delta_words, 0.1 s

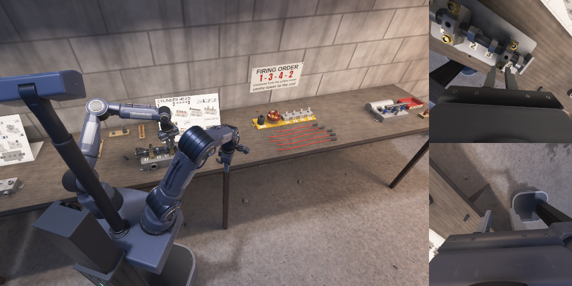R 51 852 746, 0 100 0, -27 0 -96, 40. L -272 890 948, 1 100 0, 79 0 62, 19. Base. Camera 1037, -1 68 73, 100 2 0

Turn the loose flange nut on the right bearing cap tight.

R right 0 tipaway 0 L left 5 up 4 away 16 cw 3 B500500500
